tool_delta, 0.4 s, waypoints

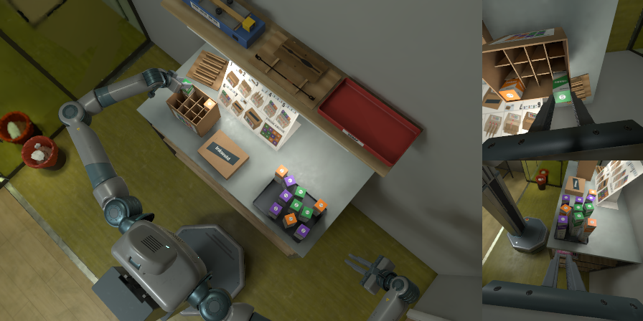R 350 1460 17, -44 82 37, 65 0 76, 16. L -344 1515 829, 32 86 38, -77 0 64, 40. Base. Camera 1723, -5 96 28, 100 5 0

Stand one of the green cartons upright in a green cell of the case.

R500500500500500500500 L509500516500500500507 B500500500
